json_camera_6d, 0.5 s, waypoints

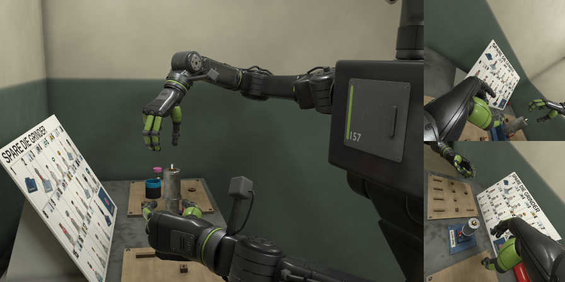R -117 6 1005, -1 98 22, -59 17 -79, 54, tips 15 13 124, 23 82 125, 7 82 125, -10 40 66, -21 39 59. L -73 112 694, -15 -21 97, 99 -1 15, 25, tips 15 -19 124, 15 -74 125, 7 -43 74, -10 -40 66, -21 -39 59. Base. Camera 415, 2 -98 -20
{"right": {"position": [-0.117, 0.006, 1.005], "rotation": [0.807, 0.132, -0.575, -0.590, 0.170, -0.789], "gripper": 0.054, "thumb": [0.015, 0.013, 0.124], "index": [0.023, 0.082, 0.125], "middle": [0.007, 0.082, 0.125], "ring": [-0.010, 0.040, 0.066], "little": [-0.021, 0.039, 0.059]}, "left": {"position": [-0.073, 0.112, 0.694], "rotation": [0.018, -0.978, -0.208, 0.988, -0.014, 0.152], "gripper": 0.025, "thumb": [0.015, -0.019, 0.124], "index": [0.015, -0.074, 0.125], "middle": [0.007, -0.043, 0.074], "ring": [-0.010, -0.040, 0.066], "little": [-0.021, -0.039, 0.059]}, "base": [0.000, 0.000, 0.000]}

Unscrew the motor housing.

{"right": {"position": [-0.091, 0.042, 0.934], "rotation": [0.813, 0.127, -0.569, -0.583, 0.162, -0.796], "gripper": 0.054, "thumb": [0.015, 0.012, 0.124], "index": [0.024, 0.081, 0.125], "middle": [0.007, 0.081, 0.125], "ring": [-0.011, 0.040, 0.066], "little": [-0.021, 0.039, 0.059]}, "left": {"position": [-0.073, 0.112, 0.694], "rotation": [0.018, -0.978, -0.208, 0.988, -0.014, 0.152], "gripper": 0.024, "thumb": [0.015, -0.019, 0.124], "index": [0.015, -0.075, 0.126], "middle": [0.007, -0.043, 0.074], "ring": [-0.010, -0.040, 0.066], "little": [-0.021, -0.039, 0.059]}, "base": [0.000, 0.000, 0.000]}
